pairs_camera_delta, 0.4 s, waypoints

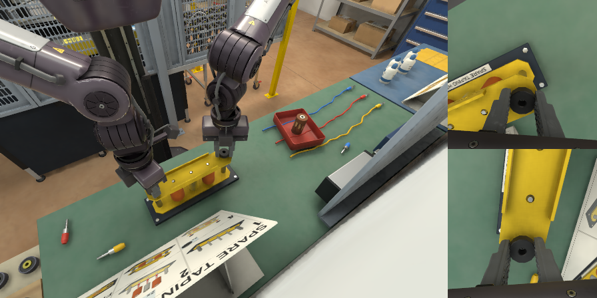R -179 97 514, -3 63 77, 73 54 -41, 27. L 0 9 592, -3 63 78, 100 -1 4, 27. Base. Camera 581, 3 -63 -78

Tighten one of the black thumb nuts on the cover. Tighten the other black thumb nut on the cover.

R: position x=+0 y=-1 z=+0 rotation rx=-0.7 ry=+18.0 rz=+22.3 grip=-12 | L: position x=+0 y=+0 z=+0 rotation rx=-0.7 ry=+18.0 rz=+22.3 grip=-12 | base forward=+0 left=+0 turn_left=+0.0
